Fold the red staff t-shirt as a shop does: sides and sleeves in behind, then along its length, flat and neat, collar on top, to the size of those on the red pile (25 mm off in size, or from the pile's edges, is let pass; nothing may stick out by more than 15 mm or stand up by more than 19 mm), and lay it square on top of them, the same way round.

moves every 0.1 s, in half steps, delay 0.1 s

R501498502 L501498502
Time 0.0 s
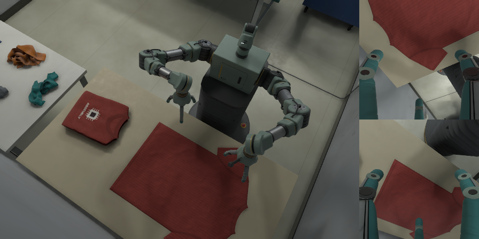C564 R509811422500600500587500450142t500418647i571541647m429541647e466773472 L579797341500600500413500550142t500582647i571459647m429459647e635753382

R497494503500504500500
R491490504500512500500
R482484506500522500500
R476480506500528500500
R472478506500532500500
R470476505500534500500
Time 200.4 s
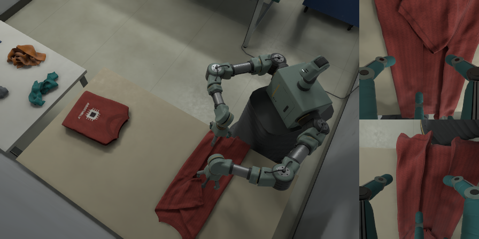C564 R562851397500600500552500414103t500437647i550529646m450529647e556795467 L550851338500600500400500509102t500563647i549472647m450471647e618783321

R459480517500470500500t500508500i496497500m509494500 L540482512500460500500t500492500i496503500m504502500
R459484517500472500500t500508500i496497500m504497500 L540484512500462500500t500492500i496503500m504503500
R459488515500472500500t500508500i497498500m503498500 L540488512500464498500t500492500i497502500m504502500
R459490515500476502500t500508500m502499500 L539492509500468498500t500492500
R461494515500478502500t500502500i493496499m507496499 L538494511500470498500i489506499m511506499
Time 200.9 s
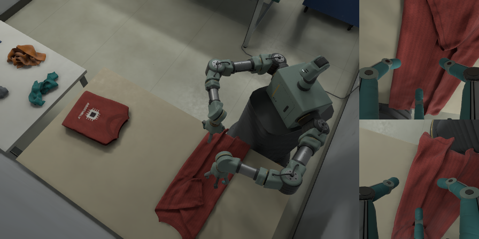C564 R552848400501600500570500428080t500450647i541523646m459523647e556790471 L558848340500600500402500479080t500550647i541477647m459476647e624780316

R466496514500482502500t500510499i484491497m517491497 L533494510500474500500i499500500m501501500
R479496511500488500500t500504500i496498500m504498500 L523496508t500493499i492504499m508505499
R492496506t500501500i505503501m495503501 Lt500499500i504498500m496498500
hold
hold
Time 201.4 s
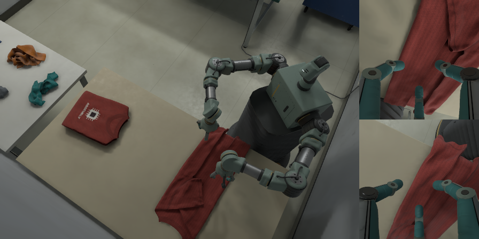C564 R547848402500600500577500436068t500456646i536520646m465520647e556788472 L564848341500600500406500466067t500543646i536479646m465480646e628780313

hold
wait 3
R504498501 L501496502
hold
hold
hold
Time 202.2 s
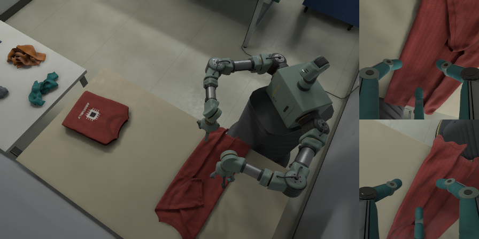C564 R547848402500600500577500436074t500454646i539522647m461523647e556788472 L564848341500600500406500466074t500545646i539478646m461478646e628780314

B499499501
B496495506
B491488515
B485479525
B478470535
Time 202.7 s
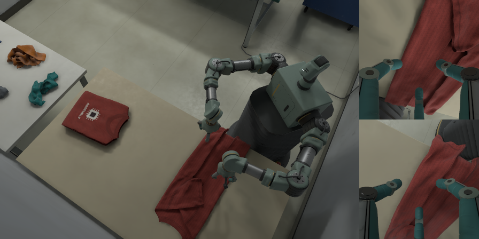C564 R549848402500600500578500438074t500454646i539522647m461523647e556789473 L567848341500600500407500463074t500545646i539478646m461478646e631780315

B472462545
B468455553
B465450559
B462445564
B460442568
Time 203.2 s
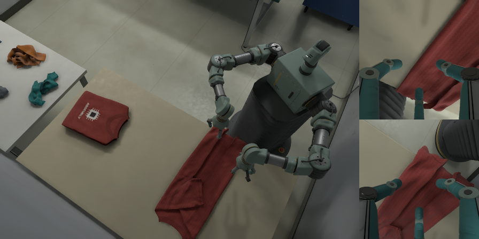C564 R565848407500600500588500452074t500454646i539522647m461523647e559788477 L593847350500600500415500448074t500545646i539478646m461478646e658780334

B459440570
B459440571
B460441569
L500498502 B462444566
B464448561
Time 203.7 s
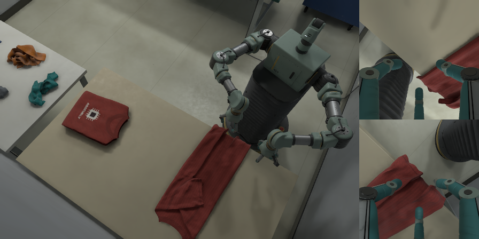C564 R584848418500600500597500475074t500454646i539522647m461523647e561789484 L625847370500600500430500429074t500545646i539478646m461478646e693780369

B467453555
B471460548
B477468539
B482476530
B488484519
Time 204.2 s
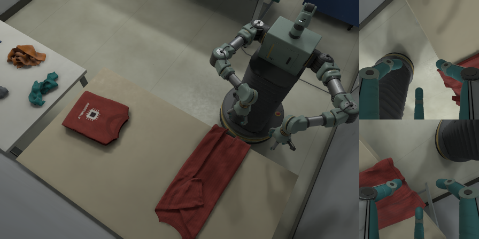C564 R596848428500600500600500493074t500454646i539522647m461523647e562789489 L645847388500600500443500417074t500545646i539478646m461478646e712780401

B494492509
hold
hold
hold
hold
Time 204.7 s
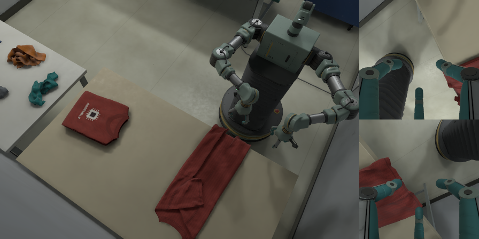C564 R597848429500600500600500495074t500454646i539522647m461523647e562789490 L647848390500600500446500416074t500545646i539478646m461478646e715780407

hold
hold
hold
hold
hold
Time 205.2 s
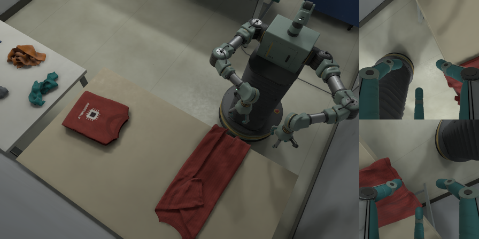C564 R597848429500600500600500495074t500454646i539522647m461523647e562788490 L647848390500600500446500416074t500545646i539478646m461478646e715780407

hold
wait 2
R501498504499496498500
R503500505498492493500
R507502506496486491500e492504506
R511504507495480486500e489502510
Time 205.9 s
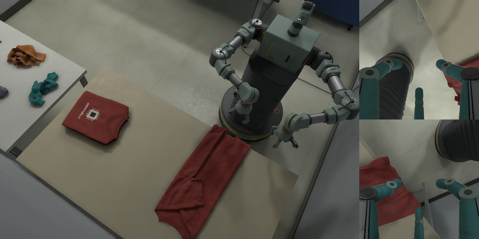C564 R598848429503600499600497499074t500454646i539522647m461523647e561789491 L647848390500600500446500416074t500545646i539478646m461478646e715780407

R515504508492476484500e487500511
R518502509489472479500e482504516
R522502510485468476500e476508523
R526500510484464471500e473512528
R530496511479462468500e473512526
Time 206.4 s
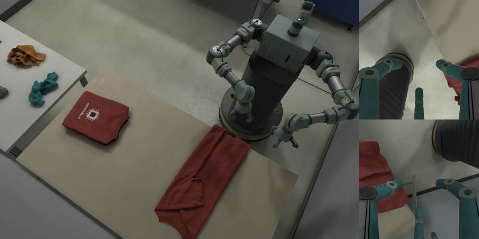C564 R602849430517598494597484519075t500454646i539522647m461523647e557789495 L647848390500600500446500416074t500545646i539478646m461478646e715780407

R534492512476462465500e469510534
R538484513470464462500e469508536
R540478514466466461500e465512543
R538470511460470460500e464514547
R535462508457474459500e466510547
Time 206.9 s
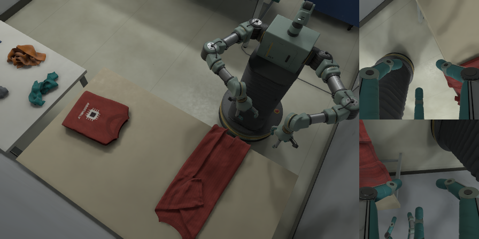C564 R611846432546587483580467550075t500454646i539522647m461523647e550791503 L647848390500600500446500416074t500545646i539478646m461478646e715780407

R529452507453480458500e464512553
R524442504448486459500e466512554
R512436501445494462500e465518559
R500434498445504464500e466518562
R485432494444514468500e468518564
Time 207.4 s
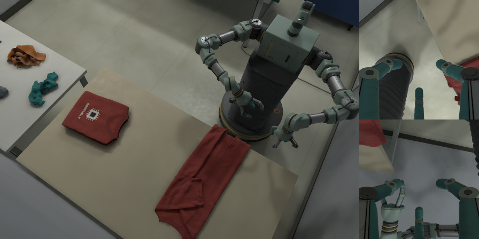C564 R617833432573555460562471573075t500454646i539522647m461523647e541793518 L647848390500600500446500416074t500545646i539478646m461478646e715780407

R469434492445522472500e469520567
R451436490447530479500e474516566
R434446490452538484500e475520568
R419456493459546492500e480518565
R408468498466550498500
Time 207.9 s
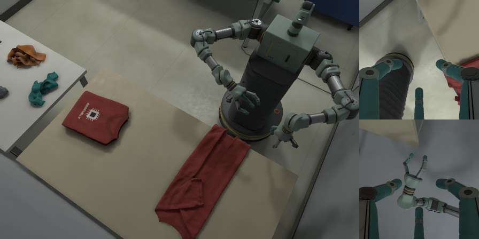C564 R607820429568524431573486567075t500454646i539522647m461523647e536794530 L647848391500600500446500416074t500545646i539478646m461478646e715780407

R398482506474554504500e483514568
R391498515482554508500e485516568
R390512523490556514500e488512565
R390524531498554518500e491514562
R394534540505552522500e494512558
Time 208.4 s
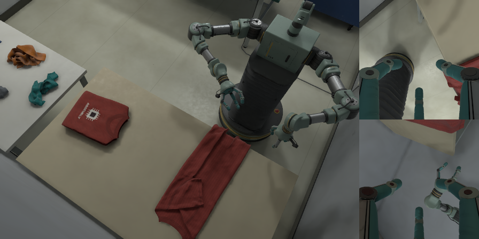C564 R580819431529514405595501530075t500454646i539522647m461523647e532798548 L647847391500600500446500416074t500545646i539478646m461478646e715780407

R400542548513548524500e497514553
R408546556517544525500e498508551
R419548561521538524500e498508549
R429546563523534522500e500502543 Le494498499
R439548563524528520500e501508539
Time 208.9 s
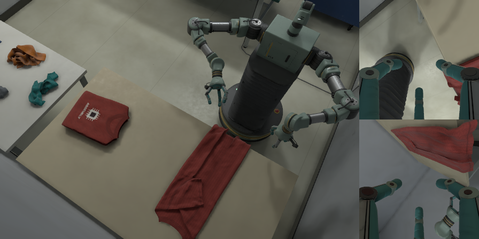C564 R561829441497526404599516501075t500454646i539522647m461523647e531799559 L647847391500600500446500416074t500545646i539478646m461478646e715780408

R448548561524524520500e500506533
R458538556522520518500e502502527 Le494500501
R467532550521516515500e501502523
R475526543520512511500
R483520535516508510500
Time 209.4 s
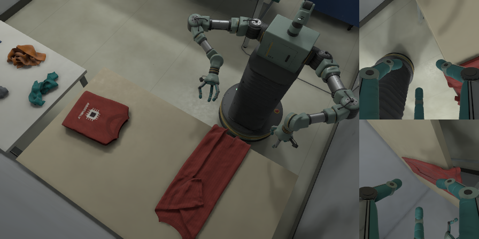C564 R549839454477541412595530489075t500454646i539522647m461523647e532801567 L647848391500600500446500416074t500545646i539478646m461478646e715780408

R490512524511506507500
R495508513
hold
hold
hold
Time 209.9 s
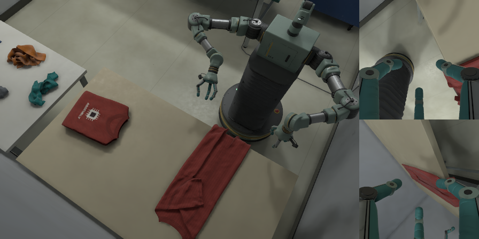C564 R547842458472545415593534488075t500454646i539522647m461523647e532800570 L647848391500600500446500416074t500545646i539478646m461478646e715780408

hold
hold
R504496501
R504496499
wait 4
L501498502
L499498506501502502500
L494502509503504505500
L488504516504508509500
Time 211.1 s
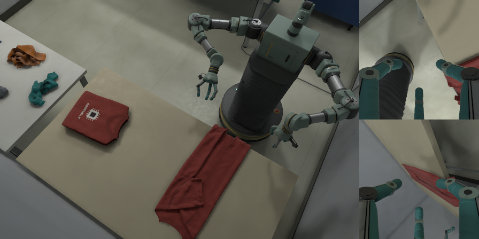C564 R547842458472545415593534488075t500454646i539522647m461523647e532800569 L646848391499600501445500417074t500545646i539478646m461478646e715780407

L482506522507512514500e502508499
L478506530508514518500e504506499
L473506535511516521500e506504499
L467504541512518526500e507510498
L462502548515518530500e509510498
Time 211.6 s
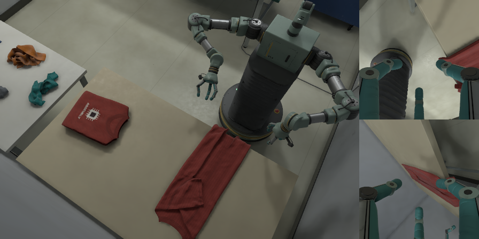C564 R547842458472545415593534488075t500454646i539522647m461523647e532800569 L640849398486599508436497423074t500545646i539478646m461478646e717782407

L458500556517518533500e509512498
L455496559518518537500e511514498
L450490564519516542500e515518497
L449482568520514546500e519516498
L447474567521510548500e519518498
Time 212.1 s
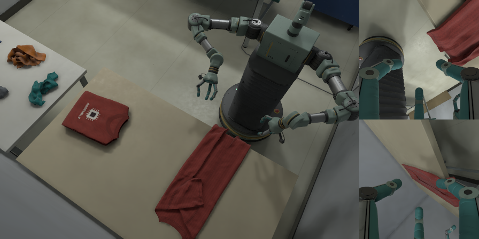C564 R547842458472545415593534488075t500454646i539522647m461523647e532801569 L630849410464591522429489431074t500545646i539478646m461478646e720783407

L447464567521506550500e521518499
L448456561522502553500e521522499
L451448556522496555500e525520500
L456444547522490553500e525522500
L460438536522484553500e527524500
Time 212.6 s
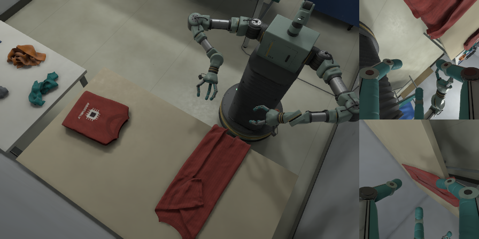C564 R547842458472545415593534488075t500454646i539522647m461523647e532801569 L617840424434566536435473429074t500545646i539478646m461478646e725787407

L464434522521478550500e522520501
L471436507522472546500e524522502
L479442493519466542500e526522502
L488448481518460537500e528524503
L497458470517456531500e528522503
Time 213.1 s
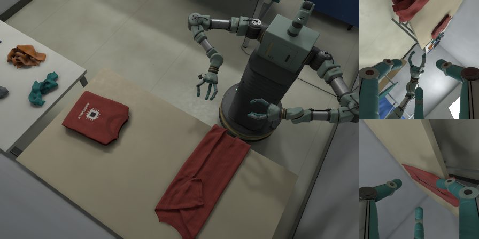C564 R547842458472545415593534488075t500454646i539522647m461523647e532800569 L609825425408530525465466413074t500545646i539478646m461478646e732791408

L507468461517454525500e526520504
L516482452514452518500e524520504
L525494448512452511500e521522505
L533506448509452504500e521522505
L541518448507452498500e521516505
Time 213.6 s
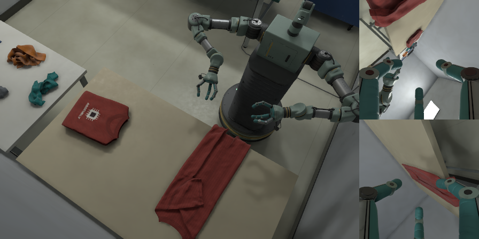C564 R547842458472545415593534488075t500454646i539522647m461523647e532800569 L611820415401516496499473404074t500545646i539478646m461478646e737794409

L549528452506454491500e523516506
L554534455505456487500e517512506
L556540462504460484500e515514506
L559540469502462482500e517510504
L559540475501466480500e516510504
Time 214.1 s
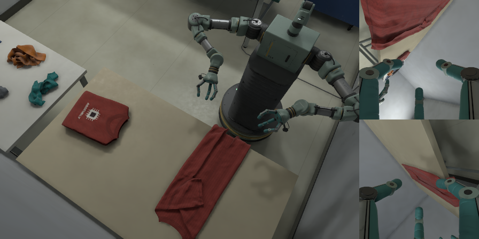C564 R547842458472545415593534488075t500454646i539522647m461523647e532801569 L623828404410524465529476407074t500545646i539478646m461478646e742797410

L560540480501470478500e511506505
L557536485501476478500e513504505
L552534490501480480500e509504504
L547530493500482482500e510504502
L542526496500484482500e506508501
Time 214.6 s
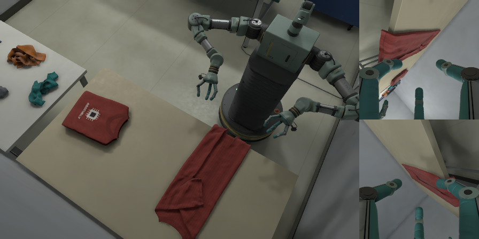C564 R547842458472545415593534488075t500454646i539522647m461523647e532801569 L635837400423538448543471415074t500545646i539478646m461478646e746799412

L535520498500488484500e504502501
L527514500499492487500e502504500
L518508500
L512504501499498496500
L506500501
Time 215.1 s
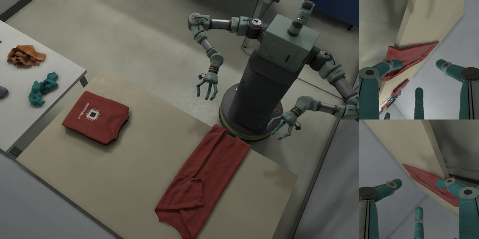C564 R547842458472545415593534488075t500454646i539522647m461523647e532800569 L642842399432545443546466418074t500545646i539478646m461478646e748800412

hold
hold
R509506496498500501500t500498500i502501500m497501500 L495506505498498501500t500503500i502498500m498498500
R519514490495502505500t500489500i510506500m490506500 L487516509495498505500t500511500i509494500m490494500
R529524484492502506500t500481500i517510500m483510500 L480524514492498506500t500519500i516490500m483490500
R531528481490502508500t500481500i517510500m483510500 L478528513490498508500t500519500i517490500m483490500
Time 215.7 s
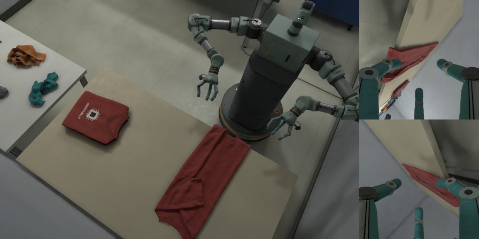C564 R548843457472544415593535487081t500451647i542524647m458524647e532802567 L642843399432544441547465419080t500549647i542476646m458476646e746801412

R534530479490502508500 L476530513488496507500
R536532478489502510500 L476532515488496507500
R539534476487504509500 L473534516486496507500m498499500
R539536475487504509500 L471536516486496509500
R542538473486504509500 L471538518486496509500
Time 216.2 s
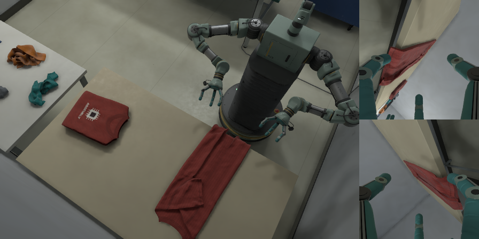C564 R555850452468536412590540483119t500432647i558534647m441534647e532811557 L636850402431536436551461423118t500568647i558466646m442466646e737811409

R542540473485504511500 L471540518486496509500e447558499
R543540474485504511500 L471540518486496509500
R543540474487504511500 L469540517486498509500
R543540474487502511500 L469540519486498509500
R542540473487502511500e533564448 L471540518486496509500
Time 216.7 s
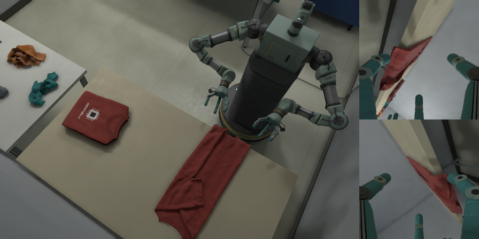C564 R564859446463523410586544475119t500432647i558534647m441534647e536827544 L629859405431523431556456429119t500568647i558466646m441466647e726825409

R542540473486504509500e535562451 L471540520486496509500
R542538473486504509500 L471538518486496509500
R541538475487504509500 L471536518486498509500
R539536476489502510500 L473534516486496509500
R536532478489502510500 L474532514488496507500
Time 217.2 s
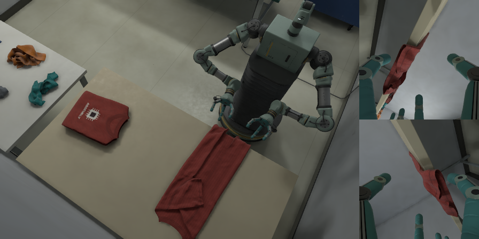C564 R573868439459511410582548469119t500432647i558534647m441534647e544841534 L622868409432511427561453436119t500568647i558466646m441466647e716839413

R532530479490502508500 L476530513490496506500
R529528482490502508500 L479528511490498506500e465528516
R526524486492502506500 L483524512490498506500
R519514490 L488514507
R509504496498500501500 L495506505
